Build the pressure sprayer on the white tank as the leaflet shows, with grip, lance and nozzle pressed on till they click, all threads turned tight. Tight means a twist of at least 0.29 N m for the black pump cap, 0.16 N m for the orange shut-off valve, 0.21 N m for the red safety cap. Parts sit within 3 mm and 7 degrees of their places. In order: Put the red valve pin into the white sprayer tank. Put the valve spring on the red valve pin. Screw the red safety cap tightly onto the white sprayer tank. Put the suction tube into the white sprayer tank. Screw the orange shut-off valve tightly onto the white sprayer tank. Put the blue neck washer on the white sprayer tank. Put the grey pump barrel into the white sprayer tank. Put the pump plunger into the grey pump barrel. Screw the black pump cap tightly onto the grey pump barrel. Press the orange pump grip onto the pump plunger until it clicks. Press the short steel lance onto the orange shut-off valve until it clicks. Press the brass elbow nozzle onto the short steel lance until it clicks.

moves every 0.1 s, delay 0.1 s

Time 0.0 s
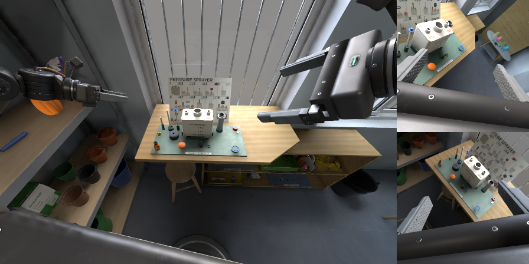C547 R537538311451561562551462577110e631505268 L436572359587540530546460421110e352570285

hold
B504500501
B514500505
B529500510
B542501516
B553501519
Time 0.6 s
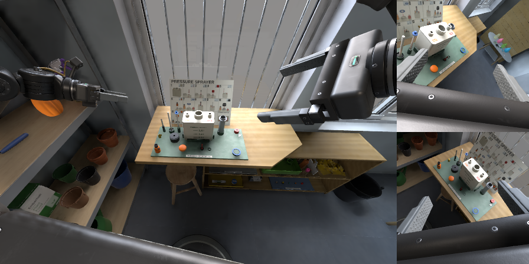C547 R537538311451560563551461577110e631505267 L436571359587540530546461420110e352570286

B561501521
L499501502 B563501521
B562501523
B557501521
B550501518
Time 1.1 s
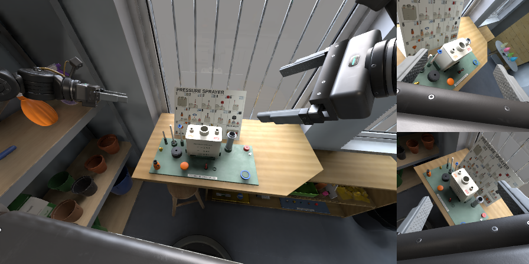C547 R537539311451561562551462577110e631505264 L435572358587540530546460421110e351570283

L500499498 B539501514
B525500508
hold
hold
hold
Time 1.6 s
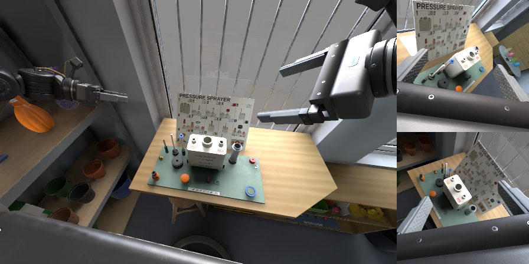C547 R537539311451561562551462577110e631505267 L435572358587540530546460421110e352570284

hold
hold
hold
hold
hold
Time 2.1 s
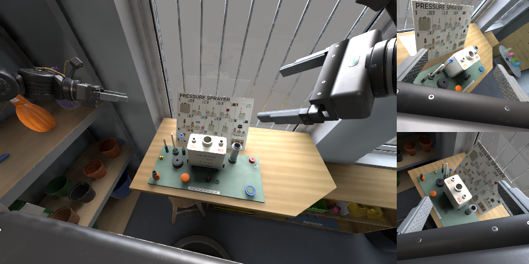C547 R537539311451561562551462577110e631505267 L435572358587540530546460421110e352570284

R502500499500501500500 L502500497500500500460
R509505510498505500500e502501499 L510511494500500503460
R518511522496509500500e504502496 L521523490500499506460
R527517532495513500500e505506499 L531533486500499508460
R533521535494516501500e505506499 L536537482500499509460
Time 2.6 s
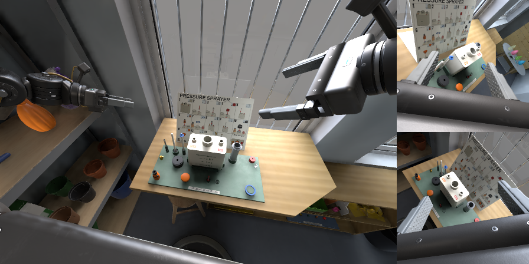C547 R542541316456563564557465574110e632505267 L441577356584545531549463421071e352571286

R536527534493518501500e504506500 L538539480500499510460
R536531531493518501500e504508502 L538540479500499510472
R535535527493518501500e503507502 L538541479500499510500
R535537525493518502500e504510504 L538541480500499510500
R535539521494518502500e504515506 L538540481500498511500e530519531
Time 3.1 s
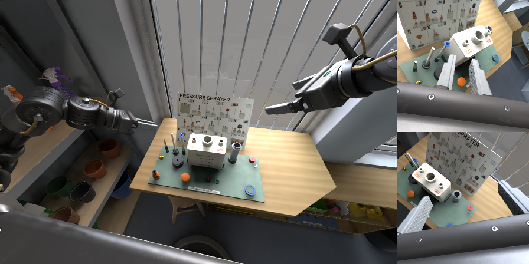C547 R559556332475571566578474557110e634509268 L460598345575558532556472422024e360582294

R535541518494519503500e505518508 L538540480500499511500e531510535
R534543513494519503500e504513504 L538539479499499510500e533502536
R534544509494519503500e504512503 L538540479499499510500e538499539
R532544503494518503500e506516503 L537539479500499510500e546496542
R531545498494518504500e508522503 L537540479500499511500e554495544
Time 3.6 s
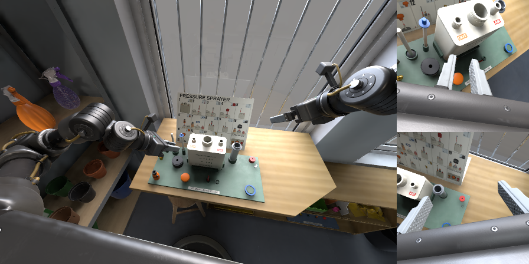C547 R577578340492577563594484531110e637516271 L480618335562571534562482423024e376587311

R531546495494517505500e509524502 L537540479500499511500e563492544
R530547492495517505500e509524500 L538539480500498511500e573488544
R529547487495518505500 L538540479499498511500e582483541
R526545482495518505500 L537540479499499510500e587478532
R522539479496516504500 L534540483500499510500e583480523
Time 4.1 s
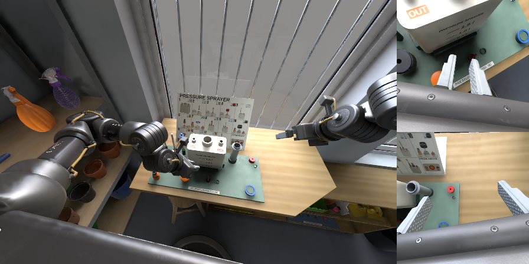C547 R592601335504583556600494502110e641528271 L499639324548581535566494425024e410583332

R518533478497514504500 L530539487500499509500e574487512
R513524482498510503500 L524536497e540504501
R509517488498507502500 L517532506
R503509494 L511527509
L507520508
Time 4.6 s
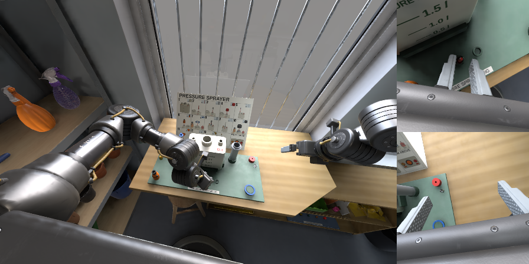C547 R599615327509586551598500482110e644536268 L512657323539585536567500426024e436581337

R500500500500500500500 L504511504500500500500
L502503501
R501500499 L501500499
hold
hold
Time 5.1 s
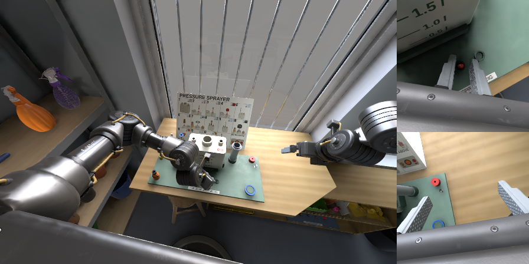C547 R599615327509586551598500482110e645537268 L513661324539585536567501426024e435586335

hold
hold
R500499500
hold
hold
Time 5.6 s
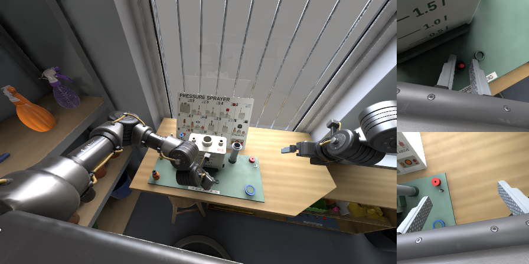C547 R599615327509586551598500482110e645537268 L514661324539585536567500426024e435586335

hold
L499500501
L499500502500500500476
hold
R500500500
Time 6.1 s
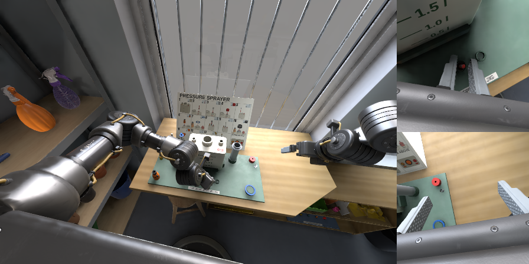C547 R599615327509586551598500482110e645537268 L513661324539585536567500426013e435586335

hold
L500497500
L500485500
L500469501
L502455503e519455513
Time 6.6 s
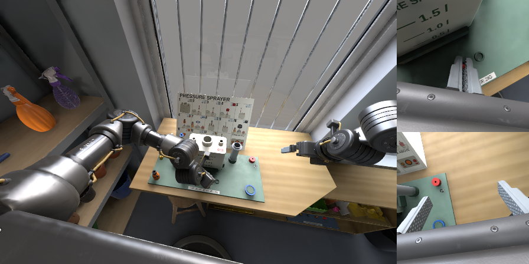C547 R599615327509586551598500482110e645537268 L513657324540585536567500426005e435585335

L504448506e523436514
L505445509500499501500e523423512
L506443512500498501500e518421505
L508443516e508431500
L511446521499498500500e500447497
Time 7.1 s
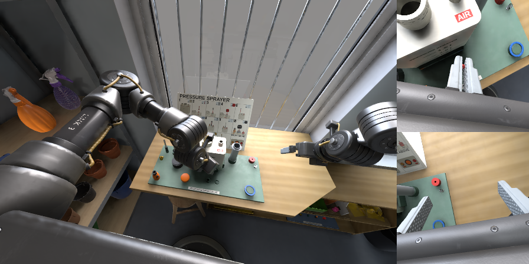C547 R599617327509586551598500482110e645539268 L516632329539585537568500427005e444556340

L515457530e495466496
L521463539500498500500
L522476542
L522484540500499499500
L514498527
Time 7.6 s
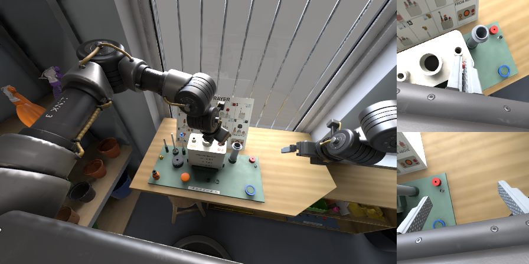C547 R599615327509586551598500482110e645537268 L525612346537585537570500429005e444536339

L507510513
L501511503
hold
hold
hold
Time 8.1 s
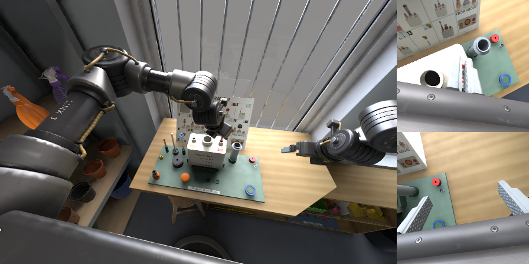C547 R599615327509586551598500482110e645537268 L528614351538585537570500429005e445540340

hold
L500501500
L500502500500500501500
L500503500
L500504500
L500505499
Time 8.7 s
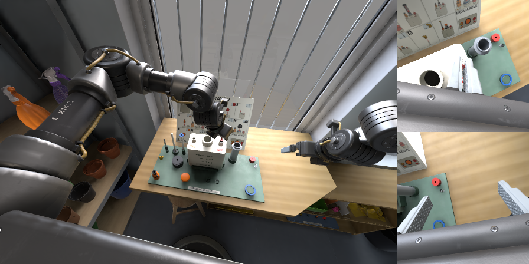C547 R599615327509586551598500482110e645537268 L528615351537585537570500429005e445540340

L500505499
L500505500
L500505500
L500505500
L500505499
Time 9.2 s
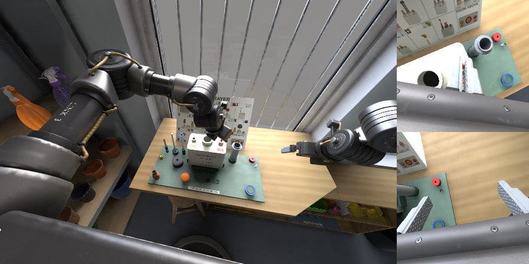C547 R599615327509586551598500482110e645537268 L528617351537585537570500429005e445542340

L500505500
L499505500
L499505500
L500505500
L500504500
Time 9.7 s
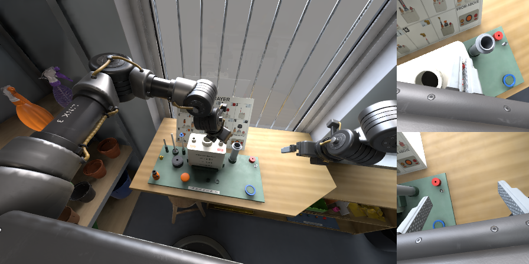C547 R599615327509586551598500482110e645537268 L528620351537585537570500429005e445544340

hold
L500501500500500500514
hold
hold
hold
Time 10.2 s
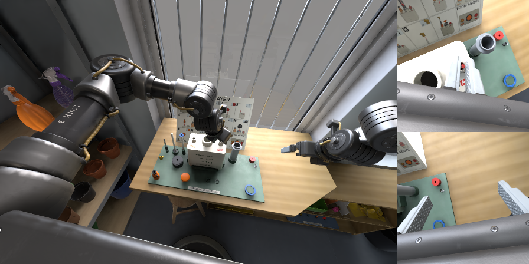C547 R599615327509586551598500482110e645537268 L528621351537585537570500429017e446545340

hold
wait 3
R492514504500497500460 L494487494
R484528507501494500460 L486476489500499500500
R477541510501491500460 L472474491500496500500
R473546512501489500460 L459482495500493501500e472479498
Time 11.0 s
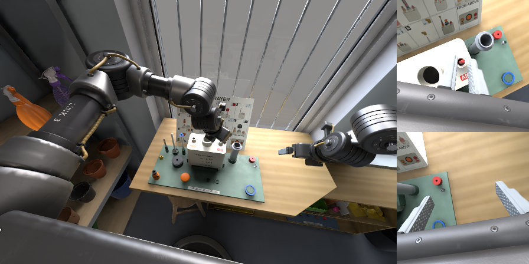C547 R596620328507585551599500486096e644541271 L526616349537585537571500429019e443541340

R471550513501489500460 L448491501500490501500e464485498
R471550512502489501460 L443499505500489500500e458492497
R473547511502489501471 L440503507500488500500e456490494
R476542510502490500500 L440503507499488500500e457485490
R481532508502492500500 L441502506499487500500
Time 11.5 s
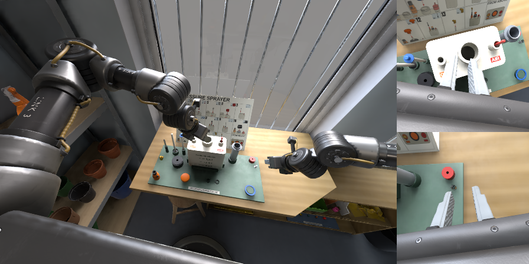C547 R583645334498585553600500505024e640561278 L501613349530585543581500442019e425534338

R487522505501494500500 L442502506500487501500
R493511502 L442503506500488501500
L442503507500488501500
L441503507499488500500
R500500500 L442503506500488500500e451504477
